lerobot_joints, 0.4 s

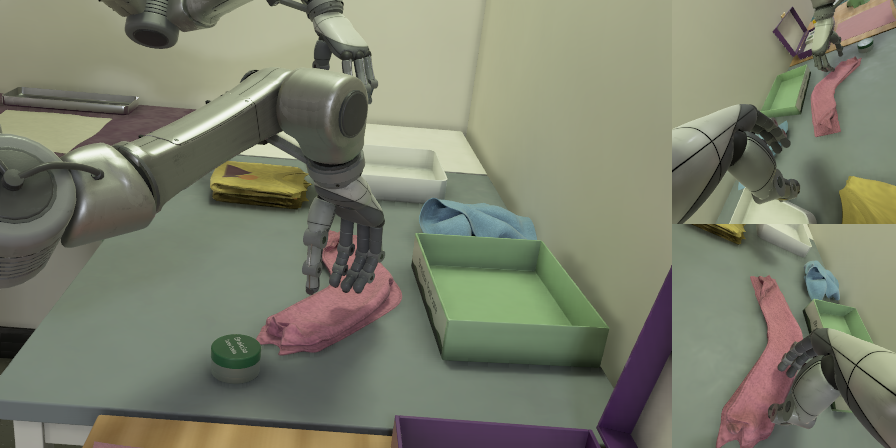R joints 33 34 -39 105 48 -82 2, 597 -162 64, -16 -20 -97, 61 75 -25, 49, tips 13 18 134, 25 83 136, 6 83 135, -11 83 131. L joints 29 49 -20 113 68 -77 -8, 617 266 192, 0 0 -100, -62 79 0, 48, tips 13 -18 134, 25 -82 136, 7 -83 135, -11 -83 131. Torso joints 796. Base. Camera 534 -1009 467, 8 93 -36, 100 -5 8
{"right_j1.pos": 32.7, "right_j2.pos": 34.4, "right_j3.pos": -39.4, "right_j4.pos": 105.1, "right_j5.pos": 47.8, "right_j6.pos": -81.7, "right_j7.pos": 1.8, "right_grip.pos": 47, "right_thumb_x.pos": 13.2, "right_thumb_y.pos": 17.9, "right_thumb_z.pos": 134.1, "right_index_x.pos": 25.0, "right_index_y.pos": 83.4, "right_index_z.pos": 135.9, "right_middle_x.pos": 6.2, "right_middle_y.pos": 82.7, "right_middle_z.pos": 135.4, "right_ring_x.pos": -11.1, "right_ring_y.pos": 82.9, "right_ring_z.pos": 131.1, "left_j1.pos": 29.5, "left_j2.pos": 49.5, "left_j3.pos": -20.1, "left_j4.pos": 113.4, "left_j5.pos": 68.1, "left_j6.pos": -76.8, "left_j7.pos": -8.3, "left_grip.pos": 46, "left_thumb_x.pos": 13.3, "left_thumb_y.pos": -18.5, "left_thumb_z.pos": 134.2, "left_index_x.pos": 25.1, "left_index_y.pos": -82.4, "left_index_z.pos": 135.6, "left_middle_x.pos": 6.8, "left_middle_y.pos": -82.5, "left_middle_z.pos": 135.3, "left_ring_x.pos": -11.2, "left_ring_y.pos": -83.2, "left_ring_z.pos": 131.0, "t1.pos": 796.4, "forward.pos": 0.0, "left.pos": 0.0, "turn_left.pos": 0.0}

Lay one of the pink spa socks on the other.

{"right_j1.pos": 22.1, "right_j2.pos": 39.6, "right_j3.pos": -32.9, "right_j4.pos": 113.0, "right_j5.pos": 48.7, "right_j6.pos": -70.4, "right_j7.pos": -3.0, "right_grip.pos": 46, "right_thumb_x.pos": 13.5, "right_thumb_y.pos": 18.0, "right_thumb_z.pos": 134.1, "right_index_x.pos": 24.9, "right_index_y.pos": 83.3, "right_index_z.pos": 135.9, "right_middle_x.pos": 6.2, "right_middle_y.pos": 82.8, "right_middle_z.pos": 135.4, "right_ring_x.pos": -11.1, "right_ring_y.pos": 83.1, "right_ring_z.pos": 131.2, "left_j1.pos": 29.5, "left_j2.pos": 49.5, "left_j3.pos": -20.2, "left_j4.pos": 113.4, "left_j5.pos": 68.0, "left_j6.pos": -76.9, "left_j7.pos": -8.3, "left_grip.pos": 46, "left_thumb_x.pos": 13.0, "left_thumb_y.pos": -18.6, "left_thumb_z.pos": 134.2, "left_index_x.pos": 25.1, "left_index_y.pos": -82.3, "left_index_z.pos": 135.6, "left_middle_x.pos": 6.9, "left_middle_y.pos": -83.1, "left_middle_z.pos": 135.1, "left_ring_x.pos": -11.2, "left_ring_y.pos": -83.2, "left_ring_z.pos": 131.0, "t1.pos": 796.4, "forward.pos": 0.1, "left.pos": 0.1, "turn_left.pos": 0.0}
